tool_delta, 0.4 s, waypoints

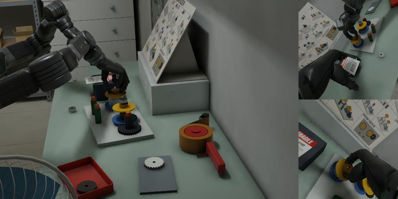R -155 586 1464, 0 100 0, 96 0 28, 25, tips 15 26 124, 24 66 126, 6 67 125, -10 43 56, -22 42 51. L -304 518 1618, -1 100 0, -91 0 41, 96, tips 15 12 123, 21 -106 124, 4 -106 125, -12 -107 122, -28 -105 102. Base. Camera 1537, -2 40 92, 100 4 0

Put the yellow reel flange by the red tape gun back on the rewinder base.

R500500486500500500510t500494500i500508500m500506500r500499501l501499500 L500500500t500499500i500501501m500500500r500500500l500500500 B500500500
